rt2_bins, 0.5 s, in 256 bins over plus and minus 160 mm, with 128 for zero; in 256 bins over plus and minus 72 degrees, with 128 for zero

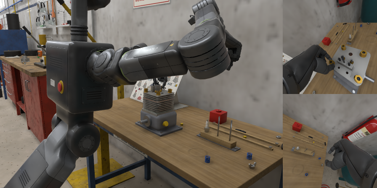R 413 -378 1114, 0 -1 -100, 97 -25 0, 14, tips 14 27 124, 15 68 125, 7 43 74, -10 40 66, -22 39 59. L 467 35 966, -15 -20 -97, -81 59 0, 4, tips 17 -33 124, 15 -61 126, 6 -44 72, -10 -40 63, -21 -39 57. Base. Camera -352 -892 1233, 58 78 -24, 80 -60 -1

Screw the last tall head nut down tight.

0 128 128 128 128 128 128 218 128 128 128 128 128 128 128 128 128 128 128 128 128 128 128 129 127 128 128 128 34 255 127 134 130 127 123 130 128 128 124 128 128 125 128 127 125 128 128 128
